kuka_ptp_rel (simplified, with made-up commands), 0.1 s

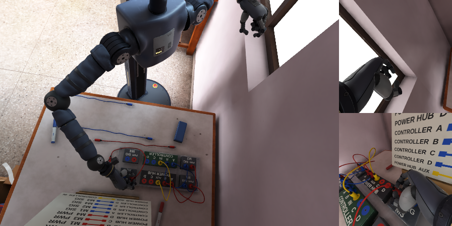R joints -4 69 -15 84 121 -22 1, 528 -457 57, 31 67 -67, 91 -42 0, 2, tips 17 34 106, 19 58 108, 7 45 62, -10 43 56, -22 42 50. L joints 13 124 44 137 93 -66 72, 386 212 537, 50 0 -87, -87 0 -50, 12, tips 17 -28 106, 17 -66 108, 6 -43 74, -10 -40 66, -21 -39 60. Torso joints 721. Base. Camera 552 -450 1044, -19 34 -92, 62 77 16

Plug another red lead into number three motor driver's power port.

R: PTP_REL {A1 -0.29, A2 -0.22, A3 0.42, A4 -0.26, A5 0.23, A6 -0.26, A7 -0.52}
R: GRIP(0.0)
L: PTP_REL {A1 -0.01, A2 0.05, A3 0.03, A4 -0.01, A5 0.02, A6 0.01, A7 0.03}
L: GRIP(12.2)
